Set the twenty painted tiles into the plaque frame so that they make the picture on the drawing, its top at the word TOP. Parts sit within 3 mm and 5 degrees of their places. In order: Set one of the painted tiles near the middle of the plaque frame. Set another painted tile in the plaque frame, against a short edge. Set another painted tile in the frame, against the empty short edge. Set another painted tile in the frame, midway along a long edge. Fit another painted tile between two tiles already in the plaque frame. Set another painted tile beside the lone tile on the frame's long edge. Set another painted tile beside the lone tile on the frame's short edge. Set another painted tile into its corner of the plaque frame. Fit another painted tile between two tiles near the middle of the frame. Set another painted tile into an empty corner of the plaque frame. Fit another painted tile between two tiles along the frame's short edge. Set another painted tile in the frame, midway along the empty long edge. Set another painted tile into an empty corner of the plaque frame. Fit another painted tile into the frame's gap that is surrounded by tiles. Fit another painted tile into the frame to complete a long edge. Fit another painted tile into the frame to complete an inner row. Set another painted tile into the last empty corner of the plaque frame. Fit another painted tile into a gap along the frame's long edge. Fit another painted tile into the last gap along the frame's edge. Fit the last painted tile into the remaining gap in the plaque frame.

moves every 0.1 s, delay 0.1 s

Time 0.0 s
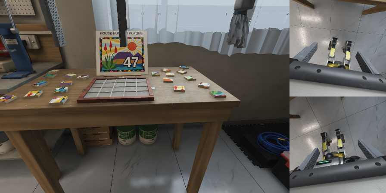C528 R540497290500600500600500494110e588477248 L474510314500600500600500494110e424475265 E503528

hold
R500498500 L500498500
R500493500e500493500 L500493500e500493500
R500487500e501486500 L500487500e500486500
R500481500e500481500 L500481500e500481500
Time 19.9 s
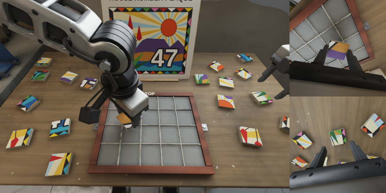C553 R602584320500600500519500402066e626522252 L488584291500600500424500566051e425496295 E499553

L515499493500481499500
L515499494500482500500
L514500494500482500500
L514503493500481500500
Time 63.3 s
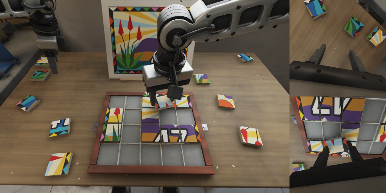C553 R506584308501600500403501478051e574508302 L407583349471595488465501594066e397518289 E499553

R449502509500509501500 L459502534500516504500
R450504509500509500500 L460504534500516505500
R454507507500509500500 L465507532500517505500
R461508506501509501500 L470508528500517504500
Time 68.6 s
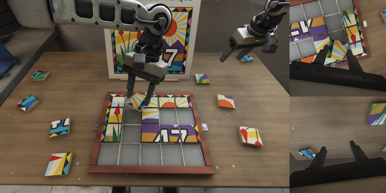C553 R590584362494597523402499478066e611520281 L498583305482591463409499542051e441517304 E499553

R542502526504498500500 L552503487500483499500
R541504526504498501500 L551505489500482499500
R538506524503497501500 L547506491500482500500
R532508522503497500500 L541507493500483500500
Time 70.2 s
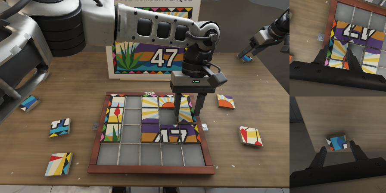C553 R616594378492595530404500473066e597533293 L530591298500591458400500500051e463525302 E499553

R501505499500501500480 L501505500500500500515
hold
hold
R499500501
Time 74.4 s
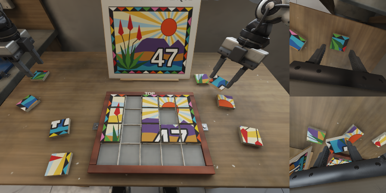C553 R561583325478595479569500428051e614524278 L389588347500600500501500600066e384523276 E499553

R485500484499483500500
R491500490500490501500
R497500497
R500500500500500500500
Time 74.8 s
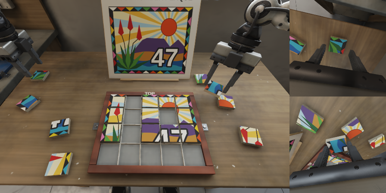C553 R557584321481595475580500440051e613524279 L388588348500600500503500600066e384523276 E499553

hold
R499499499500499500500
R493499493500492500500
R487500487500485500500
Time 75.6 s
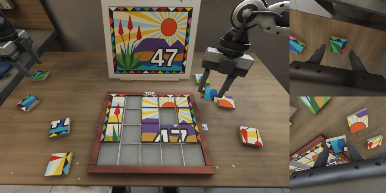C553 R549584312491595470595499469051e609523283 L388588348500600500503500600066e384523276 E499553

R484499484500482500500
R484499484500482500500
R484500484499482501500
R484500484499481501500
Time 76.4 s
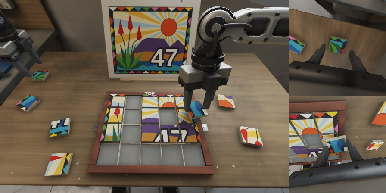C553 R535584298508595469597500526051e598523293 L388588348500600500503500600066e384523276 E499553

R484500485500482500500
R484500484499481500500
R484500485499481500500
R484500485500482501500
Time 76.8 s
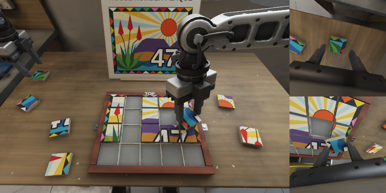C553 R528584292517595473585500552051e589522298 L388588348500600500503500600066e384523276 E499553

R484500485500482501500
R484499485500481500500
R483499486500482500500
R483500485500482500500
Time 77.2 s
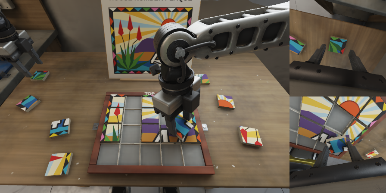C553 R520584285524595479568500574051e579522303 L388588348500600500503500600066e384523276 E499553

R484500485500482500500e471496508
R484500485500481500500
R483500486500481501500
R483500486499482501500
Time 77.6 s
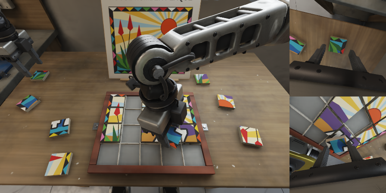C553 R513584279529595486544500590051e566521306 L388588348500600500503500600066e384523276 E499553

R483502486499482500500
R483504486500482500500
R485506487500482500500
R488507489500482500500
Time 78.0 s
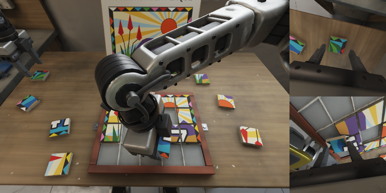C553 R506585272531595494517500598051e552522307 L388588348500600500503500600066e384523276 E499553

R491506492500485500500
R493505495500489501500
R496503498500494501500
hold
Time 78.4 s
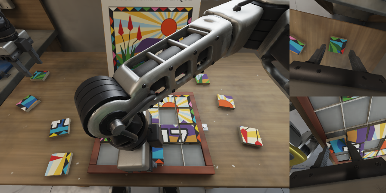C553 R503588270531595500500500600051e546524307 L388588348500600500503500600066e384523276 E499553

R500499500
hold
R500500500 L500501500
R499503502 L500508499
R498505503500501499500 L500515499
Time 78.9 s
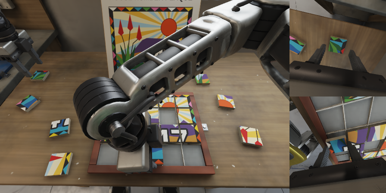C553 R503588270531595500500500600051e546524307 L388589348500600500503500600066e384524276 E499553

R498506502 L500517499
R499506500 L500514499
R500504499 L499509500
R500502499500500500515 L499505500501500500480
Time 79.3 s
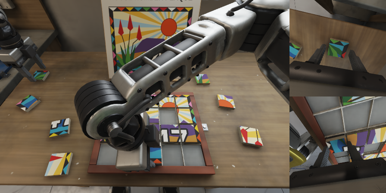C553 R502590271532595500501500600051e545525307 L388595347500600500503500600066e384526277 E499553

hold
hold
L501500500
hold
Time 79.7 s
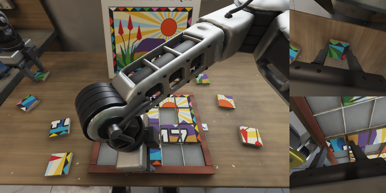C553 R502591270532595500501500600066e545525307 L388596347500600501503499600051e384526276 E499553

hold
hold
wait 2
R500495500 L500494500499500500500
R501490501501501501500 L501488499499499500500
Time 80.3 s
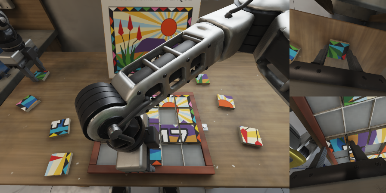C553 R502590270532595500501500600066e545525307 L388595347500600500503500600051e384526276 E499553

R504486503501504502500 L506479497500496500500
R508485506500508502500 L511473492500491500500
R513487511500513502500 L519475487500486500500e493487488
R517490516500516503500 L526481482500483500500e493487488
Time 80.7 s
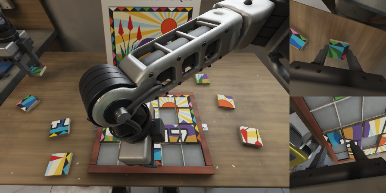C553 R506584273529596497513499599066e553522307 L393585344500600500490500599051e382522273 E499553

R521494520500517503500 L532488478499482500500
R524496522501517503500e543495493 L537493476499481499500
R525498523501518503500 L538497476500481499500
R525500523501518503500 L538499475500481500500
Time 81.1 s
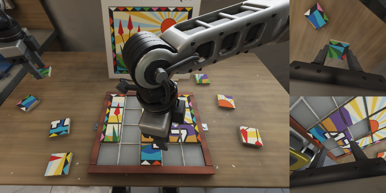C553 R515581283522597491538500592066e573520305 L409581334500600500463500593051e379519268 E499553

R525501523502517502500 L538500475499481500500
R525501523502517502500 L538500475499481499500
R524500524502517502500 L538499475500481499500
R524500524502517502500 L538499475500481500500
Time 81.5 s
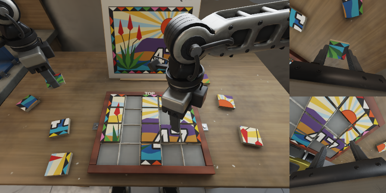C553 R526582293515598488561500579066e590521298 L425581323500600500438500578051e379518268 E499553

R525500523502517502500 L538500475500481500500e507493509
R525500524503517502500 L538500475500481500500e508493511
R525500524503517502500 L538500475499481500500e510494514
R525500524503518502500 L538500475499481499500e513493516
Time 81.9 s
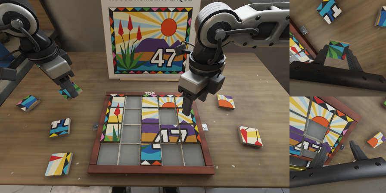C553 R537582304509599488580500560066e601522290 L442581312500600500418500558051e383516273 E499553

R525500524503518501500 L538500475500481499500e517491518
R525500524503517501500 L538500475500481500500
R525500525503517501500 L538500475499481500500
R525501525503517501500 L537500475499480500500
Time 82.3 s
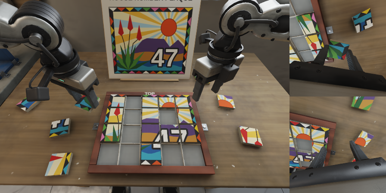C553 R548582314504599491593500537066e609523283 L459582301500600500405500532051e391512282 E499553

R525500524503517501500 L534499478500480499500
R525500524503517501500 L529499481500482499500
R525500525504517500500 L522500485500485500500
R525500525504518500500 L515500490500488500500
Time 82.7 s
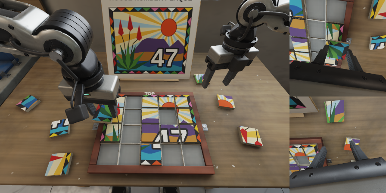C553 R559582325500600495599500511066e612524279 L472581292500600500400500506051e402510290 E499553

R523500522503518500500e503498496 L507500495
R519500519503517500500e502498497 L502500499
R514499515503514499500e502498497
R510500510502510499500
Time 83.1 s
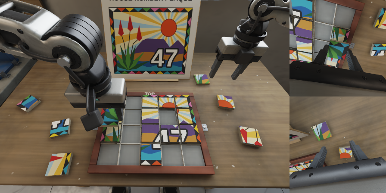C553 R568582333500600499599500486066e613524278 L474581291500600500400500501051e404509291 E499553

R505500505502505500500 L500499500500499500500
hold
R500500500500500500500
R500500500
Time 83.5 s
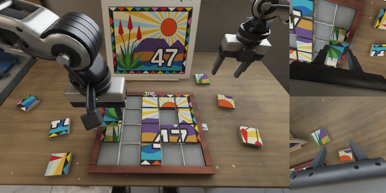C553 R569582335500600500598501481066e613524278 L474581291500600500400500500051e404509291 E499553

hold
B499500500
B490500500
B475500500
B462500500
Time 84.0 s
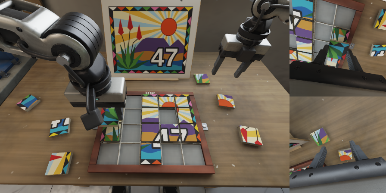C554 R569582335500600500598500482066e613524275 L474581291500600499400500500051e404509288 E499553

B458500500
B463500500
B477500500
hold
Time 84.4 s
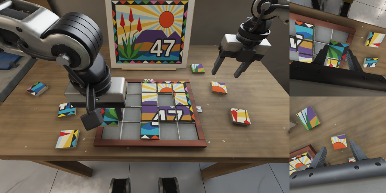C553 R569582335500600500598500482066e613524277 L474581291500600500400500500051e404509291 E499553

hold
hold
hold
hold
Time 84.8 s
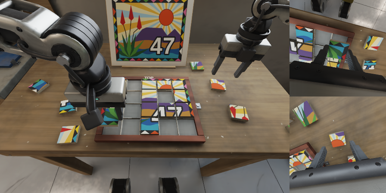C553 R569582335500600500598500482066e613524278 L474581291500600500400500500051e404509291 E499553

hold
L500507499
R500501500 L500513498
R500510500 L500516498
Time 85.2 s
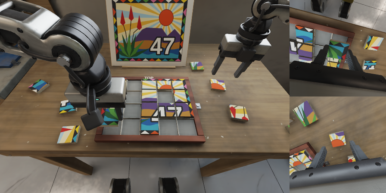C553 R569582335500600500598500482066e613524278 L474583291500600500400500500051e404511292 E499553

R500519499 L500515499
R500522499 L499512499
R500521500 L499509499
R500518500 L499508499
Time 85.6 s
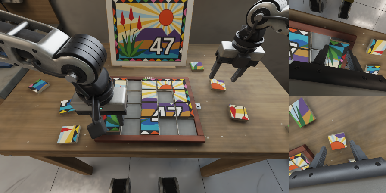C553 R569590335500600500598500482066e613527278 L474589290500600500400500500051e404514293 E499553

R500514500 L499509498
R500509500500500499500 L499507498
R500505501500500499480 L499504499500500500515
R500502500500500500500
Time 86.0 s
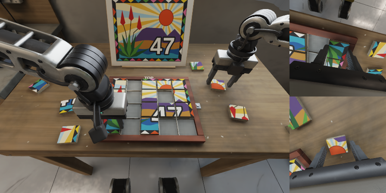C553 R569595335500600500598500482066e613528279 L473592290500600500400500500051e404516293 E499553

L500501500
R500500499
hold
hold
hold
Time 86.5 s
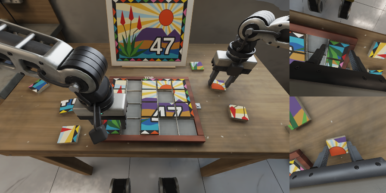C553 R569595335500600500598500482051e613528279 L473593290500600500400500500066e405516293 E499553

hold
R500495500 L500494500
R500489499500501500500 L500489500500501501500
R498482499500505500500 L499485500500505501500
R496478499500509500500 L498484500500509500500
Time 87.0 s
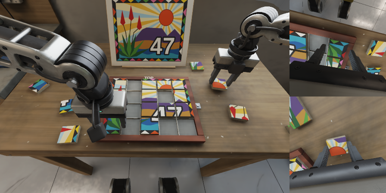C553 R569591334500600500598500478051e613527278 L473589290499600500400499503066e404513293 E499553

R494480499500513500500 L496487500500514500500
R491486498499516500500 L495490500500517500500
R489491497499518500500 L494494499500519500500e493495494
R488495497500518500500 L493496499501519499500
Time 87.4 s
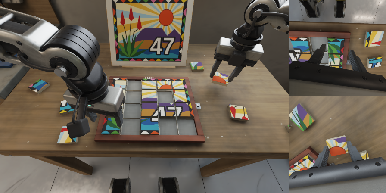C553 R565584333500600499590500456051e612525279 L471584289499600500404499527066e401511290 E499553

R488497497500518500500e497494503 L493498499501519499500
R488499496500518500500e497494503 L493500499501519500500
R488500496500518500500e497500504 L493500499501519500500
R489500497500519500500e497500504 L494500499500518500500
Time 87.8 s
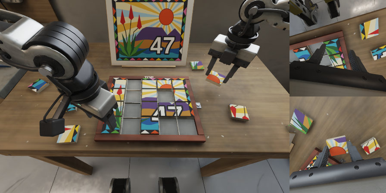C553 R560583332500600500575500433051e611524281 L468583289501600502416500554066e397511287 E499553

R488500497500519500500 L494501499500518500500
R488500496500518500500 L493500499500519499500
R488500496500518500500 L492500499501519499500
R488500496500518500500 L493500499501519499500
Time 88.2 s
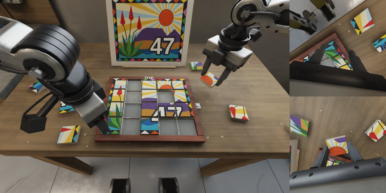C553 R555584330500600500553500415051e609523283 L465584289502600502435500576066e393513284 E499553

R488500496500518500500 L493500499500519500500
R488500497500518500500 L493500500500519500500
R488500497500518500500 L494500499500519499500
R488500496500518500500 L494500499500519499500
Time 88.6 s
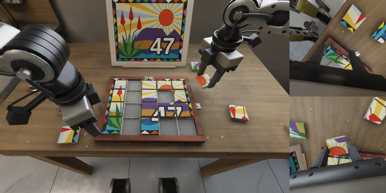C553 R550584329500600500528500404051e607523285 L462584288503600501459500591066e390515281 E499553

R488499496500518500500 L493500499500518499500e492500491
R488499497500519500500 L493500499500518499500
R488499497500519500500 L493500499500519499500
R488500496500518500500 L493500498500519499500
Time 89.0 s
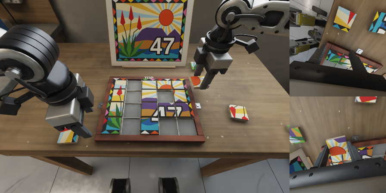C553 R545583327500600500499500400051e604523288 L459584288505600500487500599066e386515277 E499553

R488500496500518500500e494496505 L493500498500519499500
R488500496500518500500e494495505 L493500499500519499500
R488500497500518500500 L493500499500519499500
R488500497500518500500 L493500499500519500500
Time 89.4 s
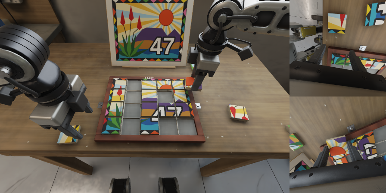C553 R539584326500600500472500404051e602522290 L456584287507600499516500599066e383517273 E499553

R488500496500518500500 L493500498500519500500
R488500496500518500500 L493500499500518499500
R488499497500518500500 L493500499500519499500
R488499497500519500500 L493500499499519500500
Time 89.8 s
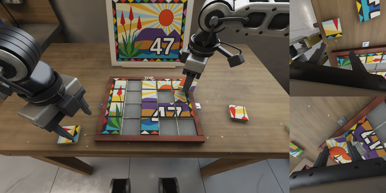C553 R534584324500600500447500415051e598522293 L453584287507600497543500590066e380519270 E499553

R488500496500519500500 L493500499499519500500e496499494
R488500496500518500500 L493500498500519499500e496499492
R488500497500518500500 L493499498500519499500
R488500497500518500500 L493499499499519499500
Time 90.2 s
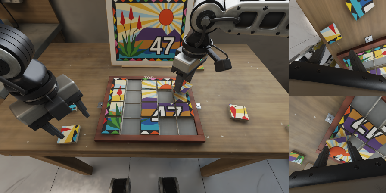C553 R529583322500600500425500434051e595521295 L450583286506600494568500574066e378518267 E499553

R489500496500518500500 L492500499499518500500
R488500496500518500500e491495505 L492501498499518500500
R488499496500518500500 L493500498499519500500
R488500497500518500500 L493500499499519500500
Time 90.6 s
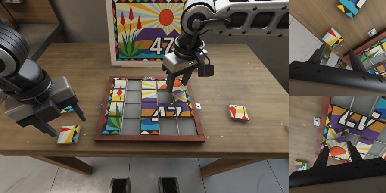C553 R523584321500600500410500457051e591520297 L446583285505599491586501552066e377520265 E499553

R488502497500518500500 L493502499500519499500
R488504496500519500500 L492505499500519499500
R489506496500519500500 L492507499499519500500
R491507497500517500500 L494508499499518500500
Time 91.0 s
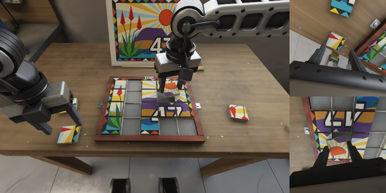C553 R518585319500600500401500484051e587521300 L443585285503599489597500525066e376521263 E499553

R494507499500514500500 L496507499499515500500
R495505499500511500500 L497505499500511500500
R497502499500506500500 L499503500500506500500
hold
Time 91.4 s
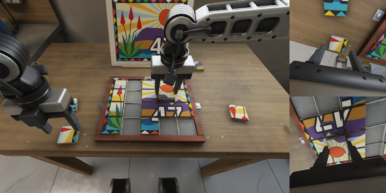C553 R516587319500600500400500500051e585521301 L442588284501599488600500508066e376523263 E499553

L500500500
hold
R501501500 L500501500
R501504500499500500500 L500508499e502499502
R501508499 L500516499
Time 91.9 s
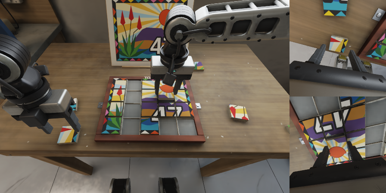C553 R516588319500600500400500500051e585522301 L442589284501599488600500508066e376523263 E499553

R501509499 L500516500
R500507499 L499513500
R500504500 L500509500
R500502500500500500515 L500505501500500500480
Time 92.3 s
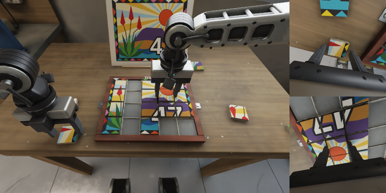C553 R516591318500600499400500500051e585524301 L442595284501599488600500508066e376524264 E499553

hold
R500501500 L500500500
L500500499
hold
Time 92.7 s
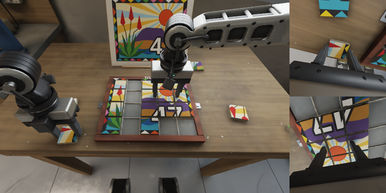C553 R516591318500600499400500500066e585524301 L442595284501599488600500508051e376525264 E499553

L500500500500500500495
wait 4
R499496500 L500495500
R500490501500499500500 L500489500501499500500
R502487503500496500500 L503482503501496500500
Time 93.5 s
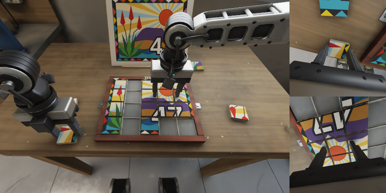C553 R516589318500600499400500500066e585523301 L442593284501599488600500508051e376524263 E499553

R505487506500491500500 L507478506500492500500
R509489511500486500500 L511480511499487500500
R512492514500483500500 L515485515500484500500
R515495517500482500500 L518490518500483500500
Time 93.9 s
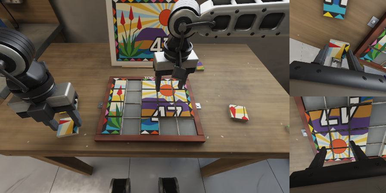C553 R520585323500600499402500481066e587521299 L446585289503599489597500526051e379520268 E499553

R517497519500481500500 L520495520500483500500e514490521
R518499520500481500500 L521498521500482500500
R518500520500482500500 L521499522501482500500
R517501519500481500500 L521500521500483499500
